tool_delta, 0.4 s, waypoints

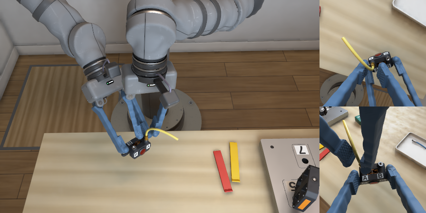R -69 592 374, 44 62 -65, -72 -18 -67, 53. L -38 555 376, -7 98 -19, -97 -12 -23, 18. Camera 698, -1 78 62, 100 2 0

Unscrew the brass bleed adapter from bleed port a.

R501500500500500500490 L501501517500500532499
